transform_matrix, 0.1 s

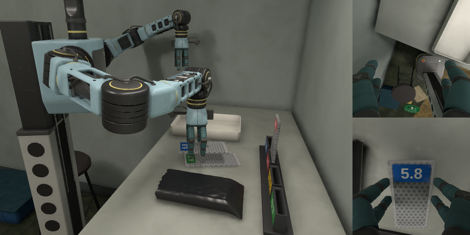R 438 -198 56, 0 0 -100, 7 100 0, 73, tips 19 -44 131, 19 45 131, -19 45 131, -19 -44 131. L 443 300 245, 0 0 -100, 0 -100 0, 112, tips 19 66 131, 19 -66 131, -19 -66 131, -19 66 131. Base. Camera 312 -908 412, 8 94 -34, 100 -9 0
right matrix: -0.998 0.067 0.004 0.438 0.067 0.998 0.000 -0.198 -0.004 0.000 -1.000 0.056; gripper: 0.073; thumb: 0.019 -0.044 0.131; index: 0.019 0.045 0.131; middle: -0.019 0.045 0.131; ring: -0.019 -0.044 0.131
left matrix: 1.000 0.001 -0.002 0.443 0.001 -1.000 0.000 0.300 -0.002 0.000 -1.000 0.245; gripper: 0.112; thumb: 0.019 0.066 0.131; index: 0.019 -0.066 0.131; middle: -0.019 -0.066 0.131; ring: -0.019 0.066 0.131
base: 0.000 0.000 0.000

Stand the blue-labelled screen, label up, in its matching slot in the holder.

right matrix: -0.998 -0.037 0.054 0.441 -0.038 0.999 -0.022 -0.197 -0.053 -0.024 -0.998 0.066; gripper: 0.058; thumb: 0.019 -0.037 0.131; index: 0.019 0.037 0.131; middle: -0.019 0.034 0.131; ring: -0.019 -0.036 0.131
left matrix: 1.000 0.001 -0.001 0.443 0.001 -1.000 0.001 0.300 -0.001 -0.001 -1.000 0.244
